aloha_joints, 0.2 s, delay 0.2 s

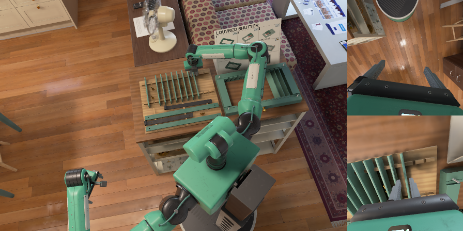R joints 107 64 -121 93 -83 75 64, 584 -465 85, -1 0 -100, -62 -79 1, 24. L joints 111 82 -90 122 -76 106 -113, 420 425 274, 0 0 -100, -43 90 0, 110. Torso joints 609. Base. Camera -123 295 1504, 38 -28 -88, -73 -67 -10
[1.941, 1.437, -1.572, 2.123, -1.331, 1.854, -1.980, 1.00, 1.861, 1.120, -2.107, 1.622, -1.451, 1.304, 1.115, 0.22, 0.609, 0.000, 0.000, 0.000]

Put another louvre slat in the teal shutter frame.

[1.941, 1.438, -1.572, 2.123, -1.331, 1.854, -1.980, 1.00, 1.797, 1.116, -2.111, 1.606, -1.465, 1.235, 1.116, 0.22, 0.609, 0.000, 0.000, -0.001]
